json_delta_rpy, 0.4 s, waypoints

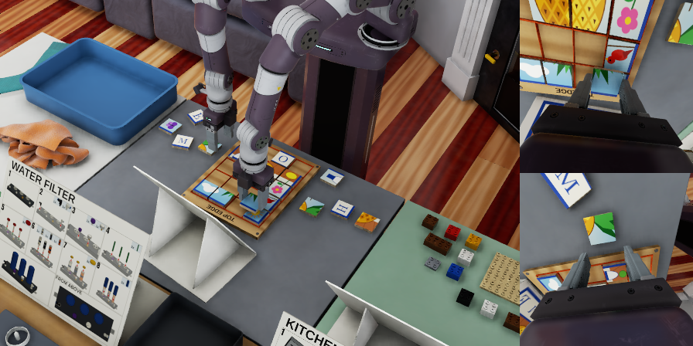R 308 -145 52, 0 1 -100, -100 3 0, 62. L 452 63 57, -1 1 -100, 2 100 1, 50. Base. Camera 1512 749 1389, -60 -38 -70, -56 83 3

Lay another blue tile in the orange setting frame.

{"right": {"position": {"x": 0.9, "y": -38.7, "z": -2.5}, "rotation": {"roll": -0.6, "pitch": -0.1, "yaw": -0.1}}, "left": {"position": {"x": 11.0, "y": -39.9, "z": -2.3}, "rotation": {"roll": -0.4, "pitch": 0.2, "yaw": 0.6}, "grip": 0.49}, "base": {"forward": -0.1, "left": 0.0, "turn_left": 0.0}}
